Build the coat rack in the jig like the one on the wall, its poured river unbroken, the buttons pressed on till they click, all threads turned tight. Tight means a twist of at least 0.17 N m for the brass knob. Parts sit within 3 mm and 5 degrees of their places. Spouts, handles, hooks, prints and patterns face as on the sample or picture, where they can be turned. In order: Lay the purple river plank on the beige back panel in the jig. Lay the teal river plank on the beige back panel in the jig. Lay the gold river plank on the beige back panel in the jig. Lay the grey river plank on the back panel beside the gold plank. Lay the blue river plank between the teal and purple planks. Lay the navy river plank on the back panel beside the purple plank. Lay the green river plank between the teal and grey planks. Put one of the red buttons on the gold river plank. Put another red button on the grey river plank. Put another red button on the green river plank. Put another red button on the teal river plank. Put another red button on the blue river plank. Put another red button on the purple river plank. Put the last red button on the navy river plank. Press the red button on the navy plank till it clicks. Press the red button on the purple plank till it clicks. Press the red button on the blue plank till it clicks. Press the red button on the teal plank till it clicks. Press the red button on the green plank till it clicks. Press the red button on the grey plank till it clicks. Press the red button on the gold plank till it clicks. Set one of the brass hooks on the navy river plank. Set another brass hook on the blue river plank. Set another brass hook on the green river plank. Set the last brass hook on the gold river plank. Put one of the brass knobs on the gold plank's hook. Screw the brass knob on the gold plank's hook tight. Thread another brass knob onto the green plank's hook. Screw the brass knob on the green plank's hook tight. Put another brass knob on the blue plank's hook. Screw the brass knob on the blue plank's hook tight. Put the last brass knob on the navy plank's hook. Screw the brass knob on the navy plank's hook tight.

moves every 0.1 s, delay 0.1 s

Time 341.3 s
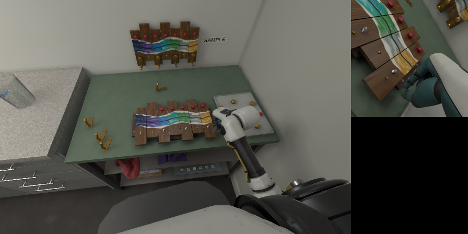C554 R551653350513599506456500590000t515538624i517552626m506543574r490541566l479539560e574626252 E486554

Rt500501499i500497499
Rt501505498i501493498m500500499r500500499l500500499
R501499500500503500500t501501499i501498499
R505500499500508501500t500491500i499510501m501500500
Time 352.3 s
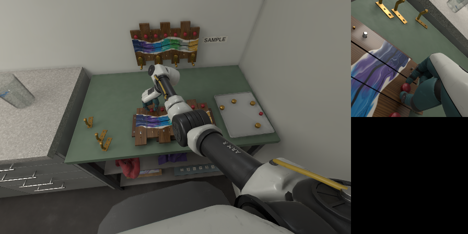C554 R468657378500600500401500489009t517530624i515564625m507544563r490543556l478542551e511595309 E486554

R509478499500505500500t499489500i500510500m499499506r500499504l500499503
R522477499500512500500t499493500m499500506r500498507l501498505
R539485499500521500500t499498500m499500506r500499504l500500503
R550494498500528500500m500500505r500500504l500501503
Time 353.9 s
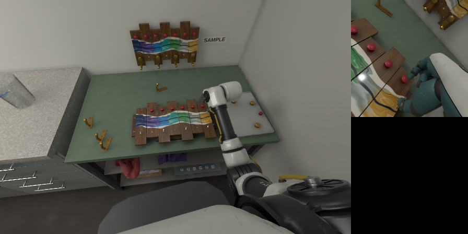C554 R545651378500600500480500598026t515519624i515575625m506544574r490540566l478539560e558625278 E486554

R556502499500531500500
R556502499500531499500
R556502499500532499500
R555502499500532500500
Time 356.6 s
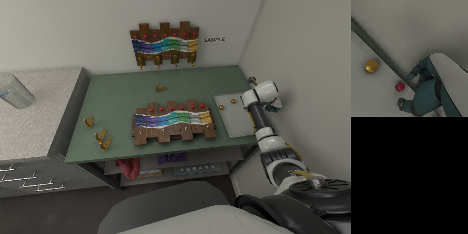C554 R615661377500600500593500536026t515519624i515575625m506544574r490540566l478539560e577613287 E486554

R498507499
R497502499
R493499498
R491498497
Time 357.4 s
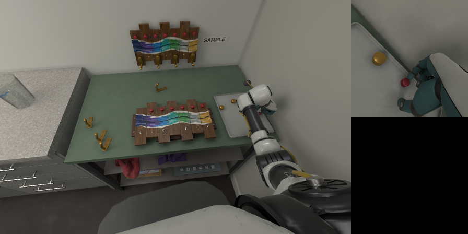C554 R610663376500600500593500536026t515519624i515575625m506544574r490540566l478539560e574615286 E486554

R501485501
R506482504
R507484505
R505490503
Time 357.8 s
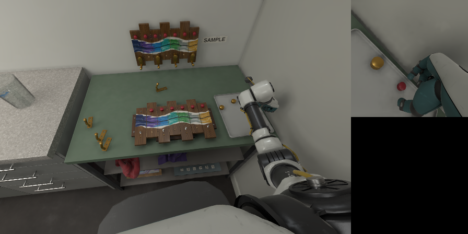C554 R612658378500600500593500536026t515519624i515575625m506544574r490540566l478539560e576613288 E486554

hold
hold
hold
R499498499500496500500
R500497499499490499500
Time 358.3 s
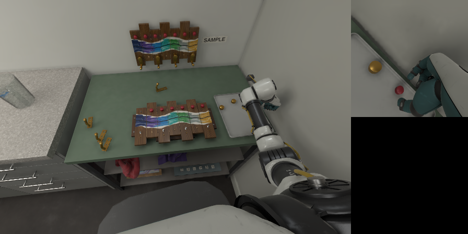C554 R613657378500600500593500537026t515519624i515575625m506544574r490540566l478539560e576612288 E486554

R500497499498485499500
R500497499498480499500
R500497500498477498500
R500497500497474498500
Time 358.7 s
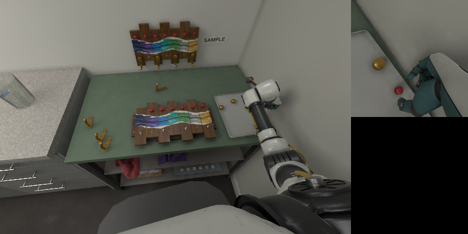C554 R613657378502600498584500555026t515519624i515575625m506544574r490540566l478539560e580612285 E486554

R499497500497473498500
R499496499498473497500
R499496499499473497500
R500497499499473497500
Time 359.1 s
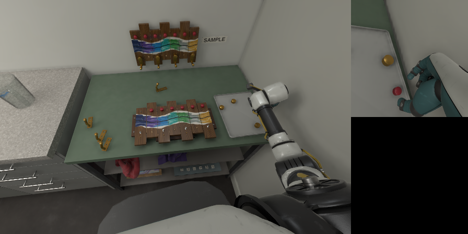C554 R613656378507600495557500582026t515519624i515575625m506544574r490540566l478539560e587611279 E486554

R500497499499476497500
R500497499499479497500
R499497499500484498500
R499498499500489499500
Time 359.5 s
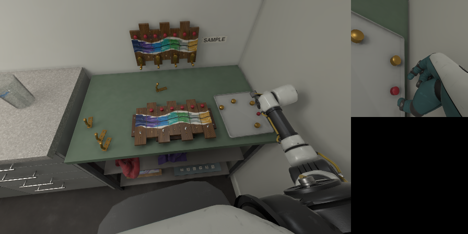C554 R614655378513599497522500597026t515519624i515575625m506544574r490540566l478539560e595606275 E486554

R499498499500494500500
hold
R499498500
hold
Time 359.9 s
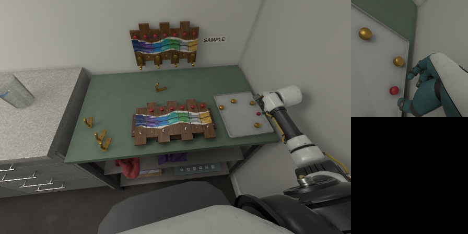C554 R614655378514599498515500599026t515519624i515575625m506544574r490540566l478539560e596605275 E486554

hold
R499507499t500505500i500495500
R499515499
R499518499t500505500i500495500
R499517500t500504500i500495500
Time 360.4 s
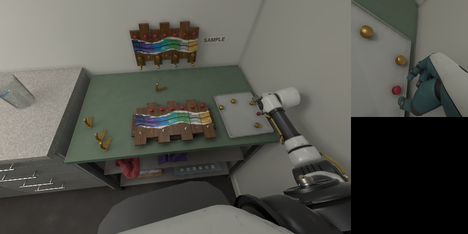C554 R614659378513599498515500599021t515522624i515572625m506544574r490540566l478539560e594607275 E486554

R499513499t500504500i500495500
R499509499t500504500i500495500
R499503499t500504500i500495500
R499500499t500504500i500495500
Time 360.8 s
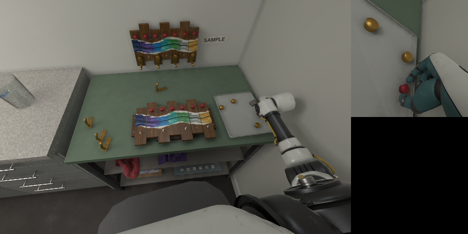C554 R614665378513599498515500599013t515527624i516566626m506544574r490540566l478539560e591609276 E486554

Rt499504500i500495500
Rt499504500i500494500
Rt500501499i500498499
Rt501505498i501494498m500500499r500500499l500500499
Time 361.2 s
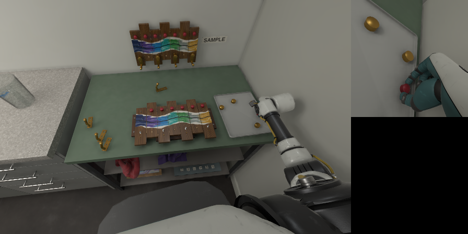C554 R614665378514599498515500599007t515530625i515562626m506544574r490540566l478539560e591609276 E486554

Rt502510497i502490497m500500497r500500497l501500497
Rt501512497i501489497
Rm500500497r500500497l501501497
Rt501512497i502489496m500500497r500500497l501501497
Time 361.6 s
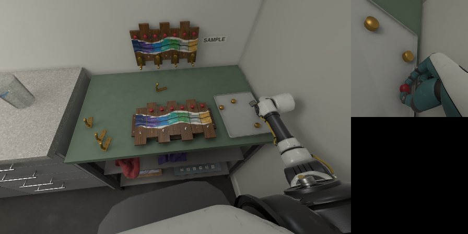C554 R614666378514599498515500599006t515531624i515560626m506544571r490540563l479539557e591609276 E486554

Rm500500497r500500497
Rm500500497r500500497l500500498
R499497500
R493491499500499500500m500500497r500501497l500500498
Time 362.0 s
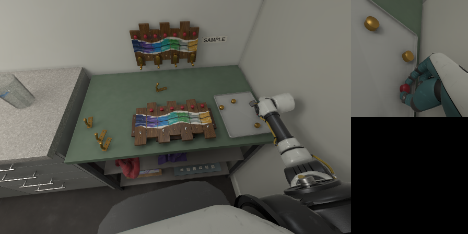C554 R614666378514599498515500599006t515531624i516560625m506544568r490540560l479540554e591609276 E486554

R483481499500497499500
R470478498500494499500m500500497l500501498
R455483498500491500500
R445489498499490500500m500501498r499501499l500501499
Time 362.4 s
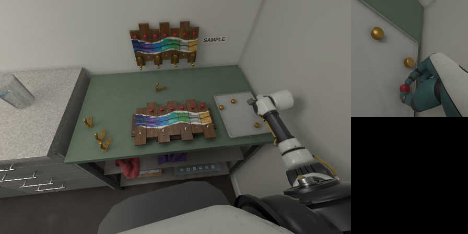C554 R605659378514599499509499600006t515531624i516560625m506544565r491541557l479540552e590611273 E486554

R441491498499489500500
R441490498500489500500
R443490498500489501500m500500499r500502499l500501500
R442490498500489501500
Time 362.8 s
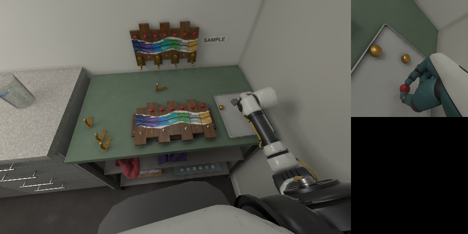C554 R581656377515599501493500600006t516531624i516560625m506545563r490542556l478541551e579618273 E486554

R442490498500489500500
R442490498500489500500
R443490498500489500500
R446491498499490500500
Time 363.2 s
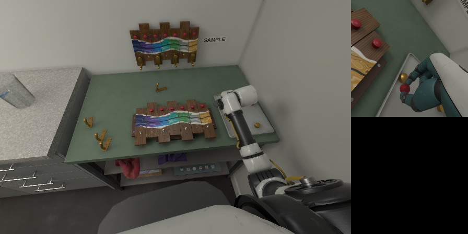C554 R558652377514599503478500597006t516531624i516560625m506545562r490543556l478542551e561625275 E486554

R451492498499491500500
R460493499500492501500
R471495498500494501500
R483496498500497500500
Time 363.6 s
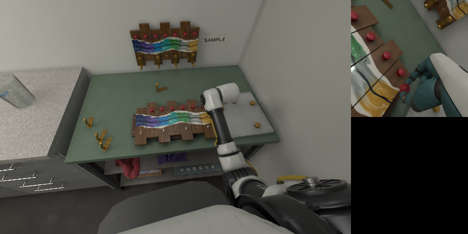C554 R539650376513599505465500594006t516531624i516560625m506545562r490543556l478542551e547626277 E486554

R492497499
hold
hold
hold
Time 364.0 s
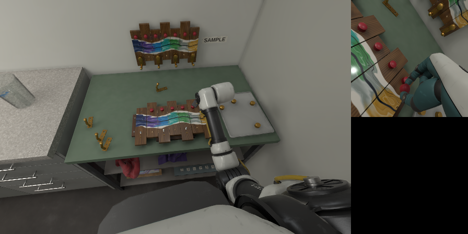C554 R536649376513599505464500593006t516531624i516560625m506545562r490543556l478542551e545626278 E486554

B500499503
B500497511
B499493522
B499490533
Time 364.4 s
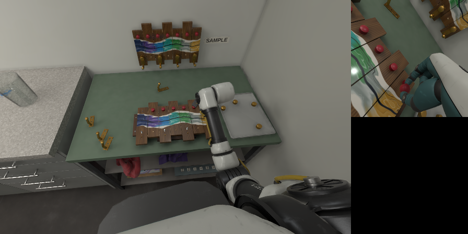C554 R536649376513599505464500593006t516531624i516560625m506545562r490543556l478542551e545626277 E486554

B499486544
R500499499 B499483555
B498481563
B499479569
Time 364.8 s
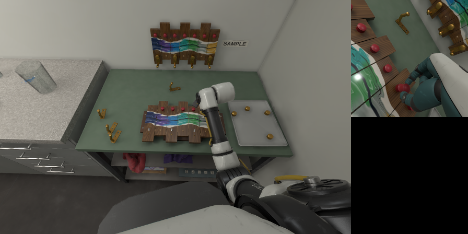C554 R537649376513599505464500593006t516531624i516560625m506545562r490543556l478542551e545626278 E486554

B499477574
B499476578
B499476580
B499476579
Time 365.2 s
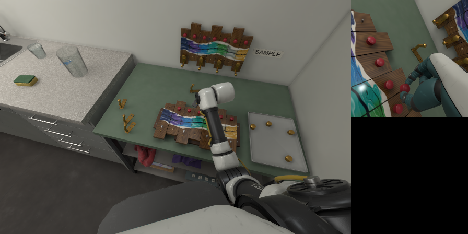C554 R536649376513599505464500593006t516531624i516560625m506545562r490543556l478542551e545626278 E486554

B499477577
B499479571
B499480566
B498482559
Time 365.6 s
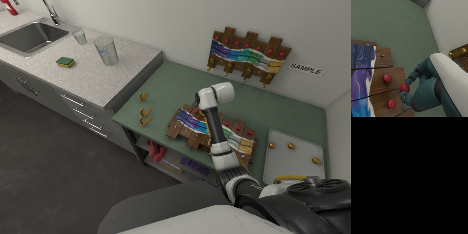C554 R536649376513599505464500593006t516531624i516560625m506545562r490543556l478542551e544626276 E486554

B499485550
B499488539
B499492528
B499495517
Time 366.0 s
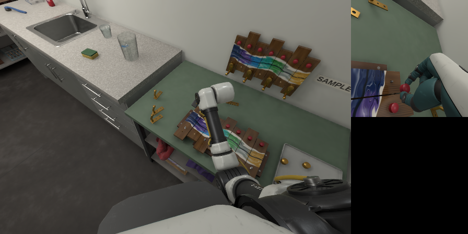C554 R536649376513599505464500593006t516531624i516560625m506545562r490543556l478542551e544626277 E486554

hold
hold
Rt502512497 B500500500
E489500
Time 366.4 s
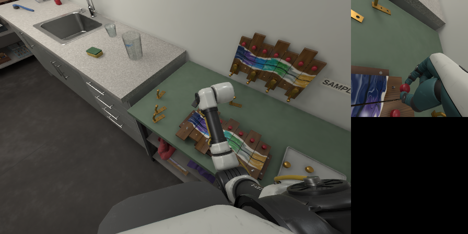C554 R536649376513599505464500593006t516531624i516560625m506545562r490543556l478542551e545627278 E486554

E465500
E441500
E431500
E444500
